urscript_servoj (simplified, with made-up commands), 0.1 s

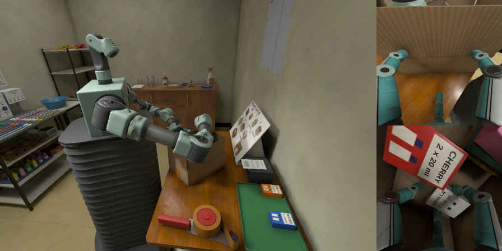R joints 66 25 -83 97 -147 108 106, 477 -90 35, 0 0 -100, -35 94 0, 63, tips 0 -46 147, 31 20 146, -34 14 148. L joints 33 43 -62 129 -142 50 -74, 382 3 101, 26 -81 -53, -74 -52 43, 135, tips 0 75 147, 66 -38 146, -65 -38 147. Torso joints 349. Base. Camera 182 -881 662, 23 87 -44, 96 -27 -3
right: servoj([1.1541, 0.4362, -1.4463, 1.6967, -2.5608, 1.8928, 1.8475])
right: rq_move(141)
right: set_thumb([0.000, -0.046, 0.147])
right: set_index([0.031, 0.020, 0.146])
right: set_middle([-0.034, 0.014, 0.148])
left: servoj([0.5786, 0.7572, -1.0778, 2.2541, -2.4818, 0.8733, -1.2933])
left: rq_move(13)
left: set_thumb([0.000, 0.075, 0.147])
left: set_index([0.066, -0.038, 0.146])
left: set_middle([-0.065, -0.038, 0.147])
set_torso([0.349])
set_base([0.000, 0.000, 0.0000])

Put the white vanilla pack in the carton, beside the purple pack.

right: servoj([1.1512, 0.4326, -1.4479, 1.6918, -2.5610, 1.8902, 1.8476])
right: rq_move(168)
right: set_thumb([0.000, -0.047, 0.147])
right: set_index([0.024, 0.018, 0.144])
right: set_middle([-0.025, 0.014, 0.146])
left: servoj([0.5797, 0.7570, -1.0779, 2.2527, -2.4796, 0.8727, -1.2941])
left: rq_move(12)
left: set_index([0.066, -0.038, 0.147])
left: set_middle([-0.065, -0.038, 0.146])
set_base([0.000, 0.000, 0.0006])
